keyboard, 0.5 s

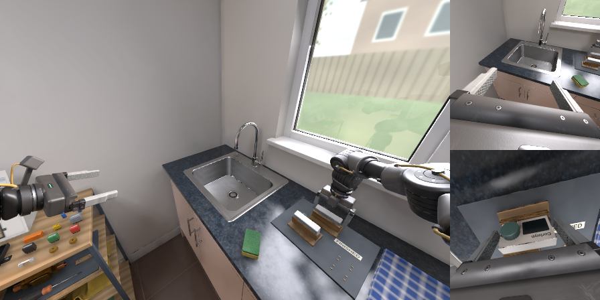R 466 561 467, -3 100 -2, 58 0 -81, 110. L -371 298 359, 49 35 80, 79 19 -58, 110. Base. Camera 627, 0 45 89, 100 0 0

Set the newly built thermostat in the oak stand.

R> a2 r36 s8 i3 l2
